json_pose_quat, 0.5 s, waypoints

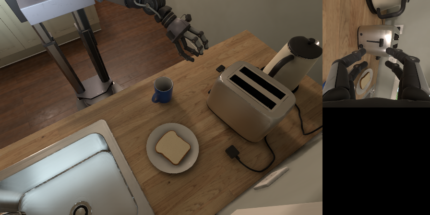R 819 403 190, 82 30 -49, 46 16 87, 45, tips 18 -31 147, 18 30 147, -18 30 147, -18 -30 147. Camera 1214 -4 711, -43 26 -86, 53 85 -1
{"arm": {"position": [0.819, 0.403, 0.190], "rotation": [0.288, 0.496, 0.705, 0.417], "gripper": 0.045, "thumb": [0.018, -0.031, 0.147], "index": [0.018, 0.030, 0.147], "middle": [-0.018, 0.030, 0.147], "ring": [-0.018, -0.030, 0.147]}}

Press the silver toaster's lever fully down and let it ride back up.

{"arm": {"position": [0.878, 0.423, 0.170], "rotation": [0.278, 0.534, 0.706, 0.372], "thumb": [0.018, -0.030, 0.147], "index": [0.018, 0.029, 0.146], "middle": [-0.018, 0.029, 0.146], "ring": [-0.018, -0.029, 0.146]}}
